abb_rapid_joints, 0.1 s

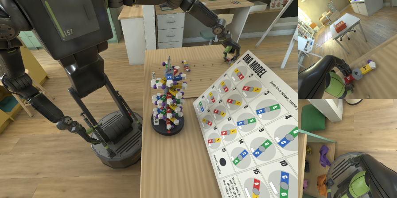R joints -34 18 -16 75 69 -20 39, 120 -143 546, 10 87 -48, 43 -47 -77, 96, tips 15 -12 123, 21 106 124, 4 106 125, -13 107 122, -28 104 102. L joints 73 66 -116 44 100 -20 34, 481 697 825, 7 -5 -100, -69 -72 -1, 29, tips 15 -25 124, 24 -69 125, 6 -69 125, -10 -40 66, -22 -39 59. Torso joints 462. Base. Camera 713 -194 1307, -54 45 -71, 69 71 -8
T_ROB_R: MoveAbsJ [-34.2,17.6,-15.8,75.0,69.2,-20.0,38.6], vmax, fine, tool0;
T_ROB_R: g_MoveTo 96.0;
T_ROB_R: Set_thumb [15.0,-12.1,123.1];
T_ROB_R: Set_index [21.1,105.7,124.2];
T_ROB_R: Set_middle [4.0,106.3,125.3];
T_ROB_R: Set_ring [-12.5,106.7,121.6];
T_ROB_R: Set_little [-28.1,104.4,102.2];
T_ROB_L: MoveAbsJ [73.0,66.4,-116.2,44.0,99.5,-20.5,33.8], vmax, fine, tool0;
T_ROB_L: g_MoveTo 29.3;
T_ROB_L: Set_thumb [14.7,-24.5,124.1];
T_ROB_L: Set_index [23.6,-68.8,125.5];
T_ROB_L: Set_middle [6.1,-68.9,125.5];
T_ROB_L: Set_ring [-10.1,-40.2,65.9];
T_ROB_L: Set_little [-21.8,-39.1,59.2];
Set_torso [461.5];
Set_base [0.0,0.0,0.0];

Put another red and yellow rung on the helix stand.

T_ROB_R: MoveAbsJ [-34.2,17.6,-15.8,75.0,69.1,-20.1,38.6], vmax, fine, tool0;
T_ROB_L: MoveAbsJ [72.9,66.4,-116.2,44.0,99.6,-20.5,33.8], vmax, fine, tool0;
T_ROB_L: g_MoveTo 21.9;
T_ROB_L: Set_thumb [14.7,-29.5,124.1];
T_ROB_L: Set_index [23.6,-62.8,125.5];
T_ROB_L: Set_middle [6.1,-62.9,125.5];
T_ROB_L: Set_ring [-10.1,-40.2,66.0];
T_ROB_L: Set_little [-21.5,-39.1,59.2];
Set_base [0.1,-0.1,0.0];
